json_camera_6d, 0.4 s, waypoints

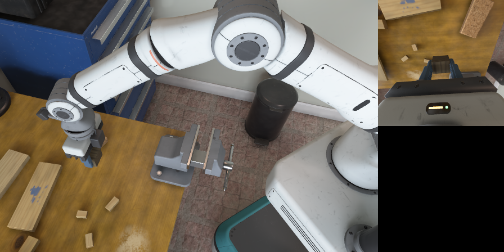R -256 78 755, -6 58 81, 20 -79 58, 40. Camera 823, 5 -58 -81
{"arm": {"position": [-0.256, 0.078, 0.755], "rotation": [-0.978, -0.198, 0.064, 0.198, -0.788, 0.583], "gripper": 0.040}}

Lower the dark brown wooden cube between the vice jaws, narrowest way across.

{"arm": {"position": [-0.110, 0.047, 0.757], "rotation": [-0.975, -0.210, 0.078, 0.216, -0.788, 0.577], "gripper": 0.001}}
